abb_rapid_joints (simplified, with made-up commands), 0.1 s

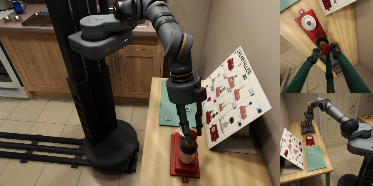R joints -48 76 61 47 -10 62 -7, 699 -147 1060, 33 -8 -94, 64 75 16, 40. Torso joints 892. Base. Camera 863 -567 1615, -51 55 -66, 75 66 -2
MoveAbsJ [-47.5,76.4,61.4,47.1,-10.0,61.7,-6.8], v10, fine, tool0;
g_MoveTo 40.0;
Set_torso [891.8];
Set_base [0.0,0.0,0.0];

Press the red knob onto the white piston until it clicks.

MoveAbsJ [-45.9,74.4,63.2,46.4,-10.6,61.9,-6.2], v150, fine, tool0;
g_MoveTo 30.9;
Set_torso [890.6];
